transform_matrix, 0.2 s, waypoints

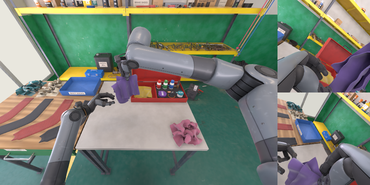R 592 73 1159, 0 1 -100, 82 57 1, 1, tips 13 32 124, 24 48 124, 6 50 126, -14 43 57. L 562 159 1015, 22 -94 -25, -97 -22 -1, 25, tips 17 -27 123, 25 -68 124, 6 -69 124, -13 -40 66. Base. Head 0 42. Camera 134 0 1462, 74 0 -67, 0 -100 0
right matrix: -0.569 0.822 0.002 0.592 0.822 0.569 0.009 0.073 0.006 0.006 -1.000 1.159; gripper: 0.001; thumb: 0.013 0.032 0.124; index: 0.024 0.048 0.124; middle: 0.006 0.050 0.126; ring: -0.014 0.043 0.057
left matrix: 0.049 -0.975 0.218 0.562 -0.247 -0.224 -0.943 0.159 0.968 -0.007 -0.252 1.015; gripper: 0.025; thumb: 0.017 -0.027 0.123; index: 0.025 -0.068 0.124; middle: 0.006 -0.069 0.124; ring: -0.013 -0.040 0.066
base: 0.000 0.000 0.000
head: 0.001 0.734

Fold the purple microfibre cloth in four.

right matrix: -0.569 0.822 0.001 0.592 0.822 0.569 0.009 0.073 0.007 0.006 -1.000 1.159; gripper: 0.000; thumb: 0.022 0.070 0.107; index: 0.022 0.029 0.114; middle: 0.006 0.031 0.114; ring: -0.013 0.042 0.056
left matrix: 0.049 -0.974 0.219 0.566 -0.248 -0.224 -0.943 0.152 0.968 -0.008 -0.252 1.012; gripper: 0.028; thumb: 0.017 -0.024 0.124; index: 0.026 -0.069 0.125; middle: 0.006 -0.069 0.125
head: -0.001 0.734
